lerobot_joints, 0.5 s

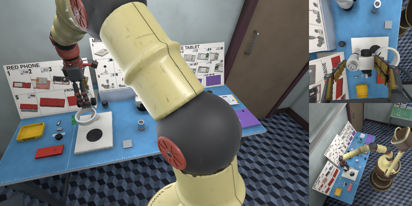R joints -36 25 21 72 0 61 -61, 581 394 199, 0 0 -100, -99 -12 0, 93. Torso joints 181. Base. Camera -13 137 695, 72 -9 -69, -11 -99 1
{"j1.pos": -35.6, "j2.pos": 25.2, "j3.pos": 21.1, "j4.pos": 71.7, "j5.pos": 0.0, "j6.pos": 61.5, "j7.pos": -61.1, "grip.pos": 71, "t1.pos": 181.0, "forward.pos": 0.0, "left.pos": 0.0, "turn_left.pos": 0.0}

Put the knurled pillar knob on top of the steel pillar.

{"j1.pos": -35.5, "j2.pos": 24.9, "j3.pos": 20.5, "j4.pos": 71.3, "j5.pos": 0.1, "j6.pos": 63.0, "j7.pos": -61.2, "grip.pos": 77, "t1.pos": 181.0, "forward.pos": -0.1, "left.pos": 0.1, "turn_left.pos": 0.0}
